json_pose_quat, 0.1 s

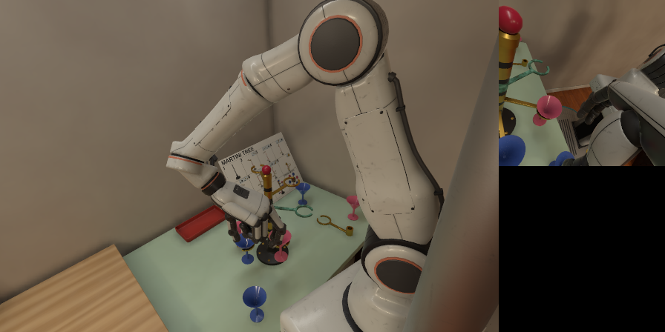R 383 119 264, -1 0 -100, -66 -75 1, 81, tips 21 15 177, 34 117 178, 9 118 178, -14 57 93, -30 56 84. Base. Camera -106 367 790, 78 -41 -48, -51 -86 -9
{"arm": {"position": [0.383, 0.119, 0.264], "rotation": [0.003, 0.935, -0.355, -0.006], "gripper": 0.081, "thumb": [0.021, 0.015, 0.177], "index": [0.034, 0.117, 0.178], "middle": [0.009, 0.118, 0.178], "ring": [-0.014, 0.057, 0.093], "little": [-0.030, 0.056, 0.084]}, "base": [0.000, 0.000, 0.000]}

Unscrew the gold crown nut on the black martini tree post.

{"arm": {"position": [0.408, 0.093, 0.304], "rotation": [0.009, 0.917, -0.399, -0.005]}}
